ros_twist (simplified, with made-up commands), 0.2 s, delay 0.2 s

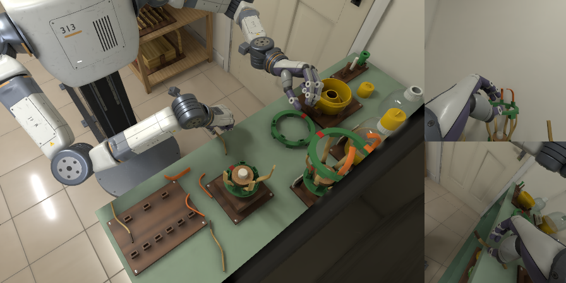R 413 207 33, 0 3 -100, -2 100 3, 17, tips 15 30 125, 24 62 125, 7 63 125, -10 41 66, -21 39 60. L 603 322 264, 82 -47 -31, -52 -41 -75, 17, tips 15 -31 124, 24 -63 126, 6 -62 125, -10 -40 66, -21 -39 60. Base. Camera 836 -132 812, -43 32 -85, 60 80 0

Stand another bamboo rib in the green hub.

right_twist: {linear: {x: 0.000, y: 0.000, z: -0.049}, angular: {x: 0.00, y: 0.00, z: 0.00}}
right_gripper: {position: 0.017}
right_thumb: {thumb_x: 0.000, thumb_y: 0.000, thumb_z: 0.000}
right_index: {index_x: 0.000, index_y: 0.000, index_z: 0.000}
right_middle: {middle_x: 0.000, middle_y: 0.000, middle_z: 0.000}
right_ring: {ring_x: 0.000, ring_y: 0.000, ring_z: 0.000}
right_little: {little_x: 0.000, little_y: 0.000, little_z: 0.000}
left_twist: {linear: {x: 0.000, y: 0.000, z: 0.000}, angular: {x: 0.00, y: 0.00, z: 0.00}}
left_gripper: {position: 0.016}
left_thumb: {thumb_x: 0.000, thumb_y: 0.000, thumb_z: 0.000}
left_index: {index_x: 0.000, index_y: 0.000, index_z: 0.000}
left_middle: {middle_x: 0.000, middle_y: 0.000, middle_z: 0.000}
left_ring: {ring_x: 0.000, ring_y: 0.000, ring_z: 0.000}
left_little: {little_x: 0.000, little_y: 0.000, little_z: 0.000}
cmd_vel: {linear: {x: 0.000, y: 0.000}, angular: {z: 0.00}}
